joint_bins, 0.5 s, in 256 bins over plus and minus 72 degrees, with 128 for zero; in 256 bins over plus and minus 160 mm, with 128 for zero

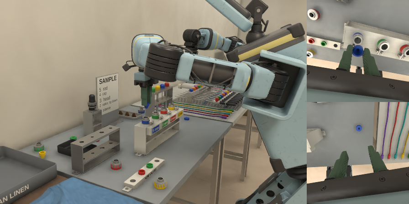R joints 135 64 -90 118 -75 100 -125, 423 -310 244, 0 0 -100, 0 -100 0, 44. L joints 130 35 -94 102 102 -92 57, 493 152 208, -1 0 -100, -16 -99 0, 23. Torso joints 406. Base. Camera 107 1190 501, 31 -91 -26, -94 -33 2

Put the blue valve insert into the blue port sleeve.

128 128 128 128 128 128 128 103 125 128 127 129 125 130 128 42 128 128 128 128
